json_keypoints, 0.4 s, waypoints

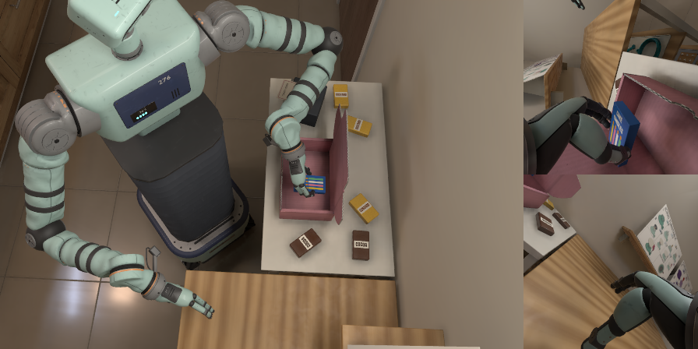R 502 -202 130, 33 6 -94, 80 51 32, 81, tips 13 -10 103, 18 89 104, 3 90 105. L 413 242 110, 30 44 -85, -79 61 4, 44, tips 13 -11 104, 18 -68 105, 3 -66 105. Base. Camera 688 -136 1250, -30 23 -92, 60 80 1
{"right": {"points": [462.3, -209.6, 242.8, 462.2, -227.7, 113.9, 542.8, -176.8, 145.9], "thumb": [12.7, -10.4, 103.3], "index": [17.8, 89.0, 104.3], "middle": [3.4, 89.6, 105.3]}, "left": {"points": [378.0, 189.4, 212.0, 388.3, 261.8, 111.8, 438.6, 223.0, 109.1], "thumb": [13.3, -10.7, 104.4], "index": [17.7, -67.9, 105.1], "middle": [3.3, -65.9, 104.9]}, "base": [0.0, 0.0, 0.000]}

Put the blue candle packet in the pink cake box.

{"right": {"points": [462.6, -209.5, 242.7, 462.3, -227.8, 113.8, 543.0, -176.8, 145.7], "thumb": [12.6, -10.3, 103.3]}, "left": {"points": [378.5, 188.6, 175.7, 394.7, 256.6, 75.1, 433.4, 226.7, 73.0], "thumb": [13.4, -22.5, 102.6], "index": [17.5, -59.3, 104.3], "middle": [3.6, -64.4, 104.5]}, "base": [-0.1, -0.1, 0.000]}
